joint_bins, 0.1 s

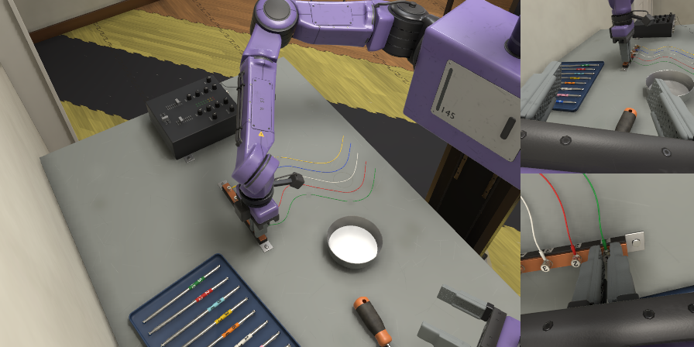R joints 104 42 63 92 75 86 -148, 543 -208 35, 0 0 -100, 19 98 0, 9. L joints 129 71 30 108 38 -57 56, 499 186 195, 23 -97 -7, -92 -20 -35, 94. Torso joints 682. Base. Camera 917 249 991, -40 -47 -79, -74 67 -3

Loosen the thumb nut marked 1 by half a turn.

128 128 128 128 128 128 128 54 128 128 128 128 128 128 128 255 128 128 128 128
